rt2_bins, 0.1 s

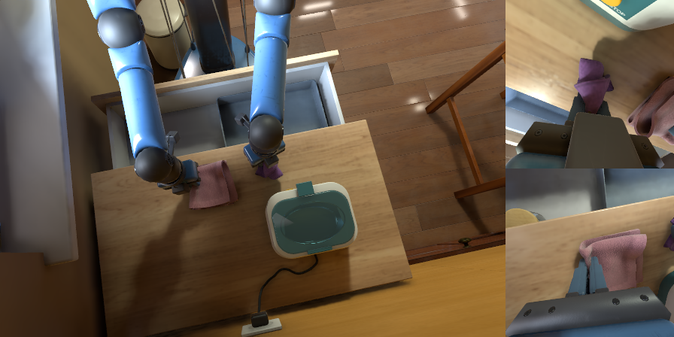R 632 -132 206, 1 21 -98, 0 98 21, 8. L 608 68 199, 0 0 -100, 31 -95 0, 19. Base. Camera 849 -7 1151, -23 4 -97, 20 98 0

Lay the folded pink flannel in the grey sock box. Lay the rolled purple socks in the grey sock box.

0 128 128 128 128 128 128 255 128 128 128 128 128 128 228 128 128 128
